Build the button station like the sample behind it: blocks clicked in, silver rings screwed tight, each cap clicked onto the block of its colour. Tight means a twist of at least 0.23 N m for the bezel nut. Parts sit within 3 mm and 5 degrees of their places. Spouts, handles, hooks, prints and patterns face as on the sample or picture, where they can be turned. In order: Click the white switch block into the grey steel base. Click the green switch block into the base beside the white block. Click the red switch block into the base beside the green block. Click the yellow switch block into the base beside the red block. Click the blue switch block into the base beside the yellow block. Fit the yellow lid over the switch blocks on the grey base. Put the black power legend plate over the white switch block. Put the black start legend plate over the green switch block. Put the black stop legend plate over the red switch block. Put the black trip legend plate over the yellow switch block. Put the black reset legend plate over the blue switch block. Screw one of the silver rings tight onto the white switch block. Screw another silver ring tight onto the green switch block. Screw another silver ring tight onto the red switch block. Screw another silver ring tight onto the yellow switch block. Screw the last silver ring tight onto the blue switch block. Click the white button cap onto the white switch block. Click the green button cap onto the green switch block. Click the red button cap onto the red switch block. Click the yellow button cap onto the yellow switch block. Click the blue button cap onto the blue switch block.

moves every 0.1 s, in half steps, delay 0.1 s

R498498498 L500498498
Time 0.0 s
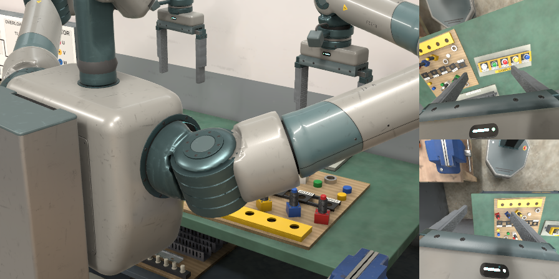C522 R561631577500600500427500568128e602578504 L482640697500600500427500568128e401586671

B499502497
B498506491
B496512482
B493518472
R496498498 B491525463
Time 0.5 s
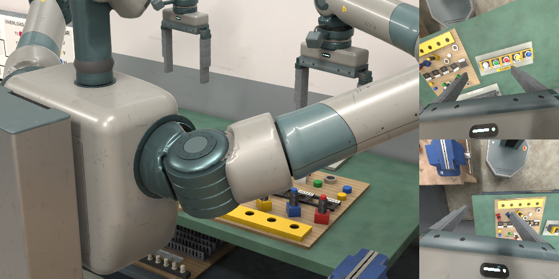C522 R560631573500600500430500572128e597578499 L487641697500600500430500572128e404586675

B489530455
B488535447
B487540439
L498498498 B486545433
B485548428
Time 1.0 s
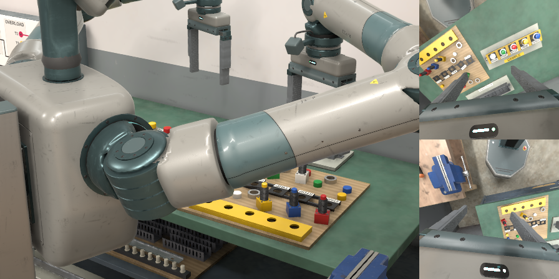C522 R551631558500600500446500584128e572578477 L504640694500600500446500584128e420586690

B484551424
B484553420
B483554418
B483555417
B483556417
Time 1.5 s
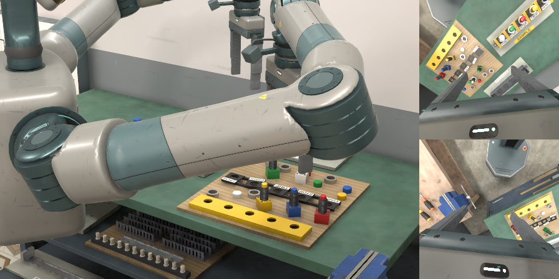C522 R533631540500600500473500596128e531578457 L528640684500600500473500596128e447586705

B483555417
B483553419
B484551423
B485548428
B486545433
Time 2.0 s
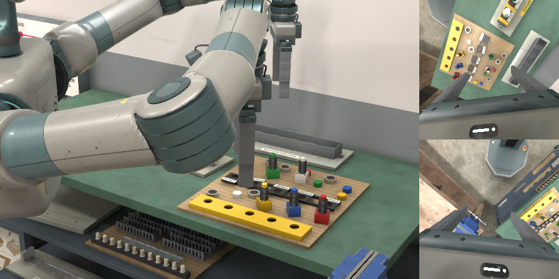C522 R514631530500600500500500600128e493579450 L547640669500600500500500600128e471586710

B487541438
B488536445
B489530453
B491525462
B493519470
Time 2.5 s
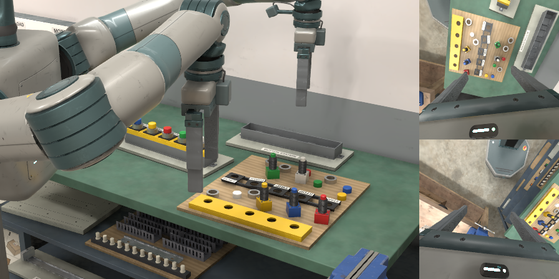C522 R496631525500600500521500598128e455579452 L559640654500600500521500598128e496586710

B495513479
B498507489
hold
hold
hold
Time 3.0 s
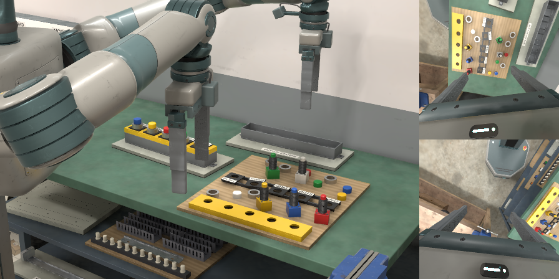C522 R493631524500600500525500597128e449579453 L561641651500600500525500597128e500586709

hold
hold
hold
hold
hold
hold
